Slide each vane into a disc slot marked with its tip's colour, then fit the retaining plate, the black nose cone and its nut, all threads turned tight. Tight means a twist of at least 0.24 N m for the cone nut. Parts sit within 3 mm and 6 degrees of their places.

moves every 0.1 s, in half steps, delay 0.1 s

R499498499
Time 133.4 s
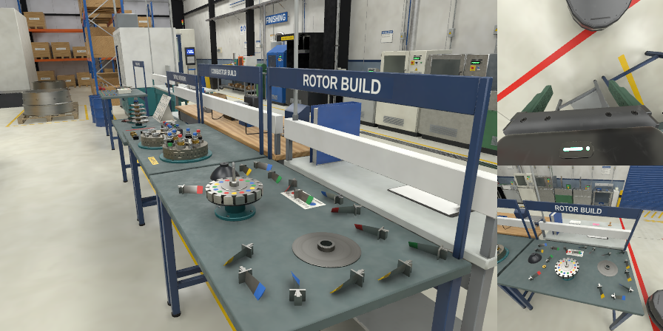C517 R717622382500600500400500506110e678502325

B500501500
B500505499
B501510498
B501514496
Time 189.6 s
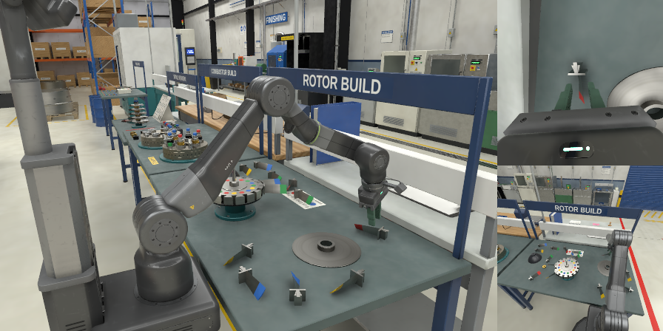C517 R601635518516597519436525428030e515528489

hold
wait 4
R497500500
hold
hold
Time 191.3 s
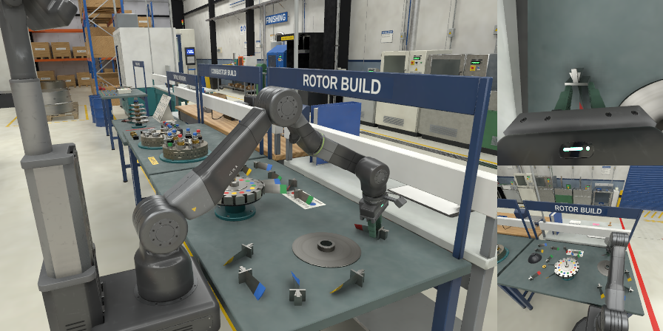C517 R603647521516597518435525428030e520535492

hold
R499498499500500500470
hold
hold
hold
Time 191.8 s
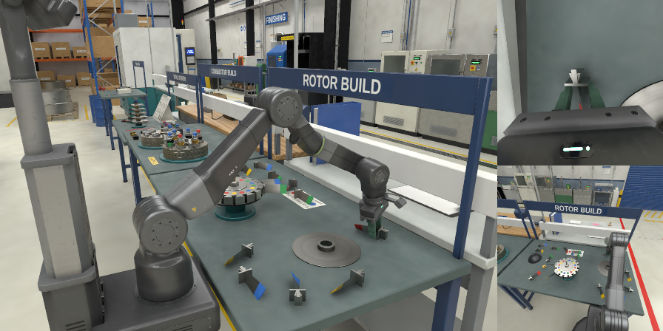C517 R603647521516597518435525428028e520536492

hold
hold
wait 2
R497480500
R494462500500506500500
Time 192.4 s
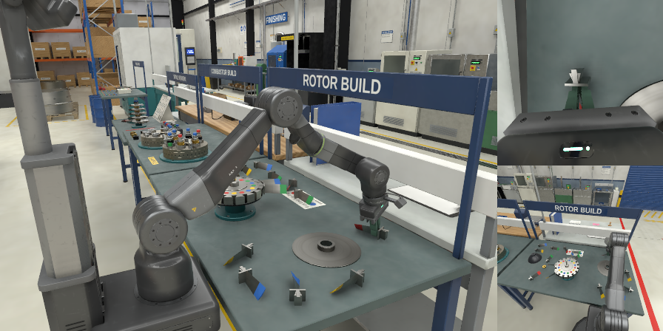C517 R603647521516597518435525428005e520536492

R477454503501524499500
R456458507500542500500
R434460513500564500500
R419462515500580500500
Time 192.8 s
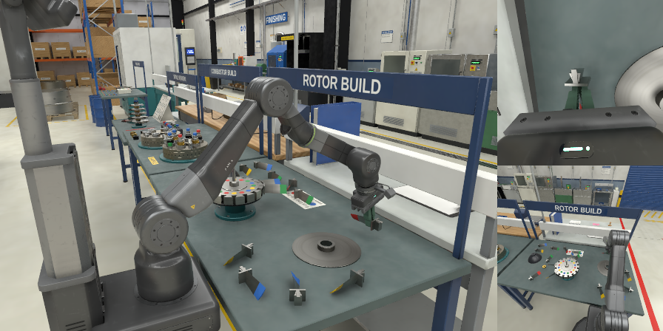C517 R597638522520597515420525445005e514529492

R411464515500590500500
R409468514500592500500
R405470515500596500500
R401470517500600500500
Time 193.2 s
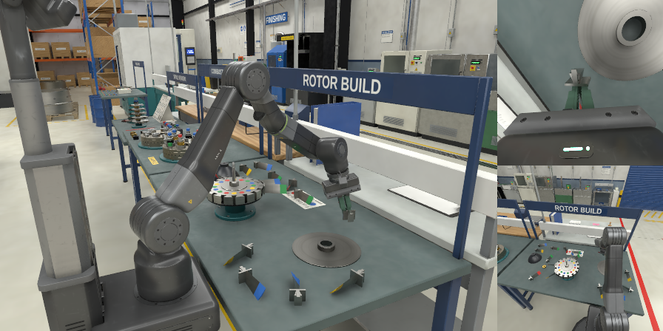C517 R578631526525597499403525505005e499518496

R395470517500602500500
R395472517501602501500
R395472517501602501500
R394474518501602501500
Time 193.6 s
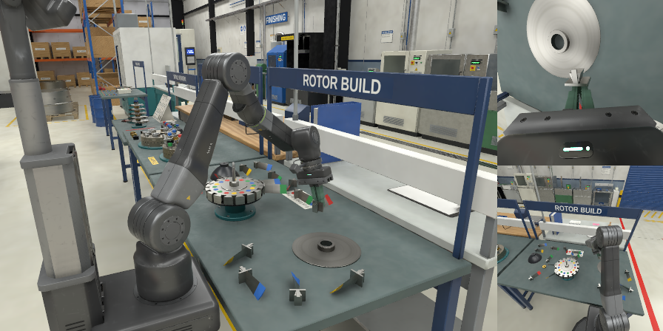C517 R556625530518597482433525570005e486513499

R390474520501604501500
R390474520501604501500
R391474521500602503500
R391476524500602503500
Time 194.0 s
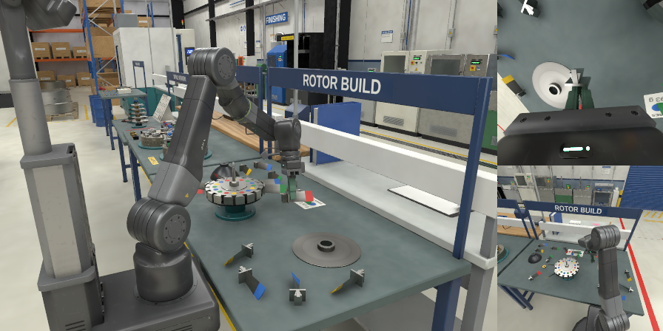C517 R533620535502597475500525597005e477509500

R391478527501604501500
R392478525501602501500
R402482524503594503500
R415488522503582503500
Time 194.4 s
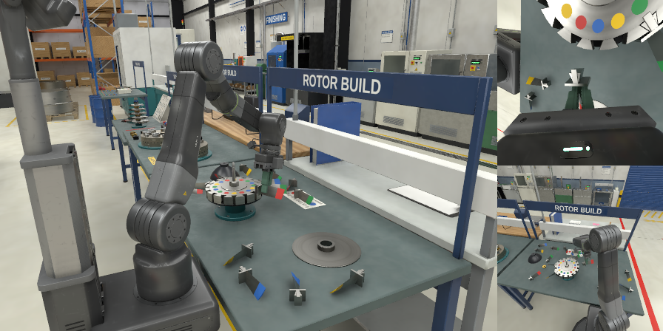C517 R510615540484597480565525571005e469505497

R436498518501562501500
R456506513501542501500
R477514506501524501500
R493516501
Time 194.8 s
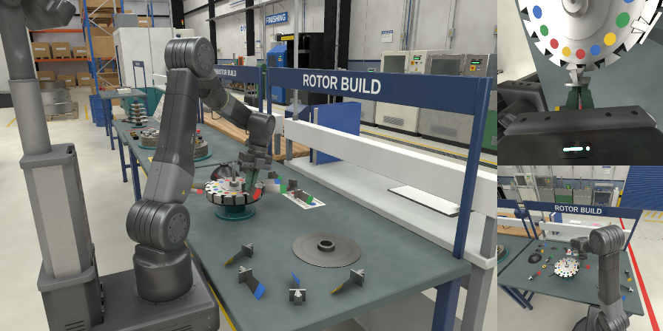C517 R498616544477597489588525540005e464503494

R499512499
hold
hold
hold
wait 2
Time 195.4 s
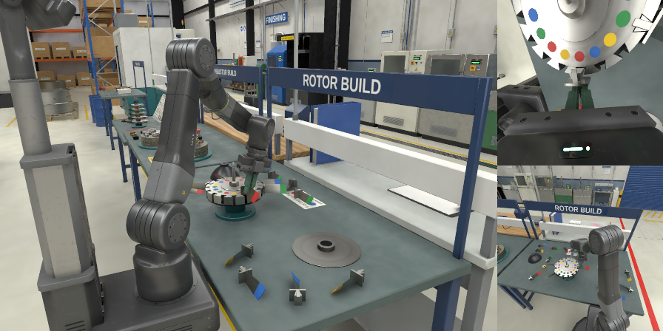C517 R498618544477597490589525538005e464503495

R500498497
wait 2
R500502497
R501508496
R501514496
R500518497
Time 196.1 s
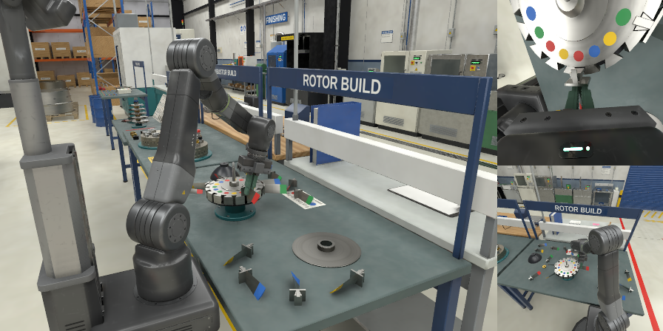C517 R498620544477597490589525538005e464504495

R499522499
R499528499
R500526497
R500522497
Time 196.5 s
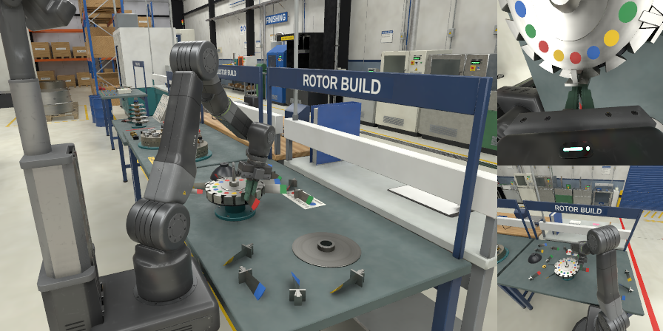C517 R498625544477597490589525538005e466505498

R500512497
hold
hold
R500498497500500500525
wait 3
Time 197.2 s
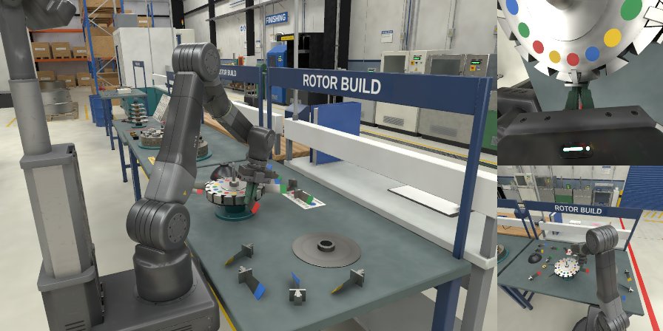C517 R498628544477597490589525538005e467506500

hold
hold
hold
hold
R503480500
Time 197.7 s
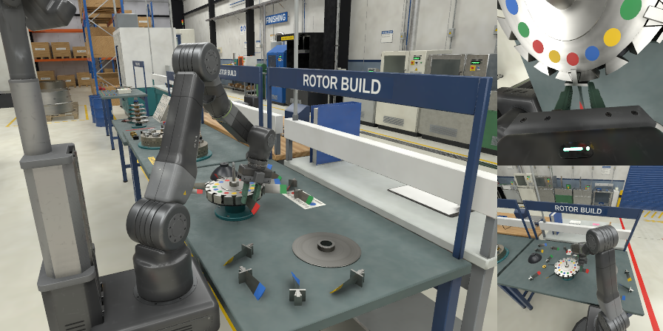C517 R498627544477597490589525538030e467506500

R510460499500502500500
R525452480501510499500
R541452456501518499500
R555452428500530500500
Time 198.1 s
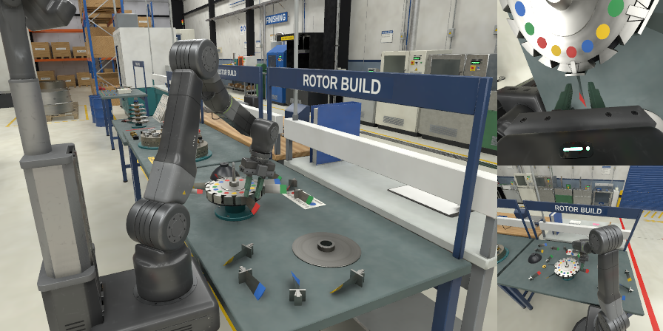C517 R502620542477597491591525534030e466504496

R567456411500538500500
R574460401500542500500
R575464397500544500500
R574466396497544500500
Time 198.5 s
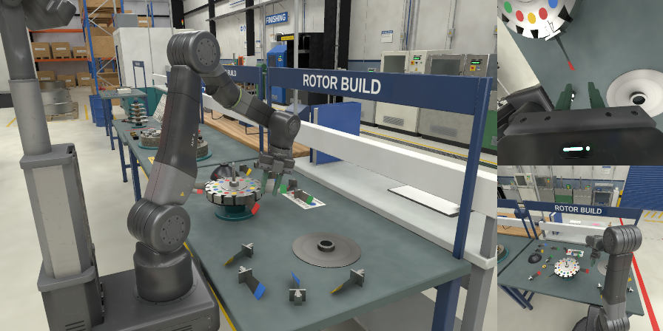C517 R516611523475597499597525507030e468500483

R574468396497544500500
R574468396499544499500
R575470394500544500500
R575474394500544500500
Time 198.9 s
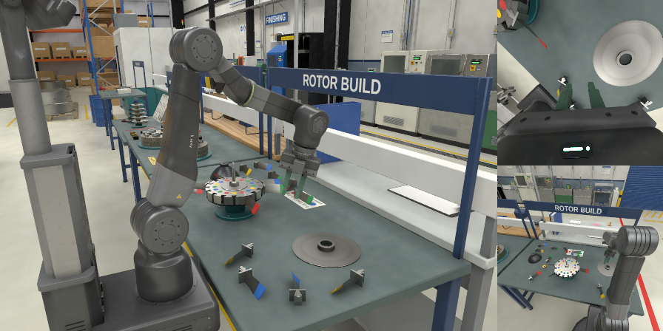C517 R532604500476597507594525475030e470498472

R578480394499544499500
R578490394499544499500
R578500394497544500500
R577516396499546501500
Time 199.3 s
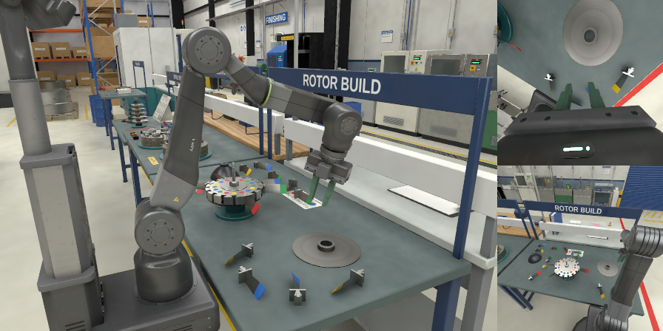C517 R548600477479597514580525446030e477499465

R575536400500544500500
R565564412499538499500
R552588428499532499500
R535606453499524499500
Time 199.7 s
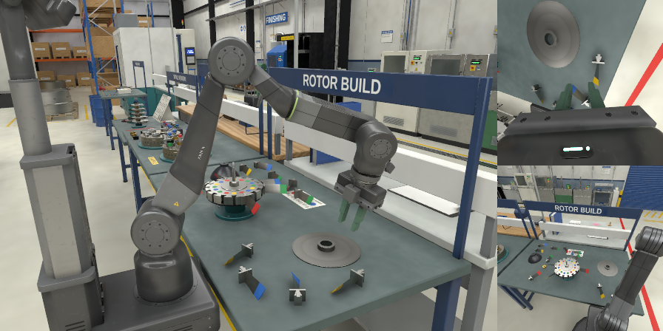C517 R563610457484597520560526424030e491505458

R520610475499514499500
R506590492499506499500
R499562499
R496538501499502499500
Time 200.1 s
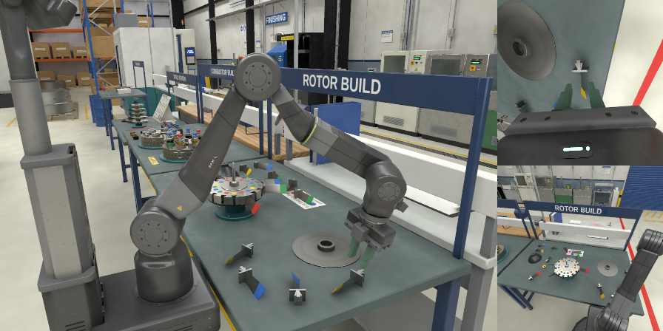C517 R567631451486597521553526419030e505513455

R497524503
R497510503
hold
hold
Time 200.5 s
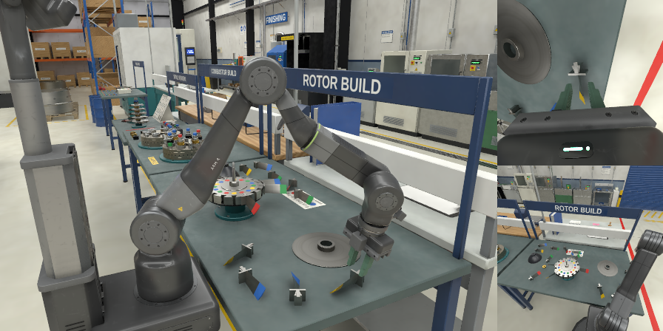C517 R567635452486597521552525418030e508515455

hold
hold
R497500503
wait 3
R496510504
R494526508
